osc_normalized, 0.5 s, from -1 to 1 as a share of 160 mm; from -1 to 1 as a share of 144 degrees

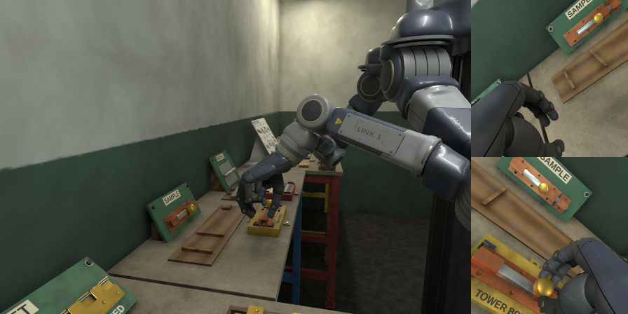R 404 -26 887, 0 0 -100, 100 0 0, 15, tips 12 30 124, 25 62 126, 6 58 123, -10 43 56, -22 42 51. L 374 278 961, 0 0 -100, -100 0 0, 25, tips 15 -26 125, 24 -67 125, 7 -66 125, -10 -41 66, -21 -39 60. Base. Camera 258 922 1192, 26 -95 -17, -97 -26 -1

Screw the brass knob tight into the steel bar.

[-0.002, 0.004, 0.010, 0.002, 0.000, 0.067, 0.58, -0.079, -0.167, 0.051, 0.021, 0.102, 0.029, 0.002, 0.076, 0.027, 0.000, 0.000, 0.000, 0.000, 0.000, 0.000, 0.000, 0.000, 0.000, 0.000, 0.000, 0.000, 0.48, 0.000, 0.000, 0.000, 0.000, 0.000, 0.000, 0.000, 0.000, 0.000, 0.000, 0.000, 0.000, 0.000, 0.000, 0.000, 0.000, 0.000, 0.000]
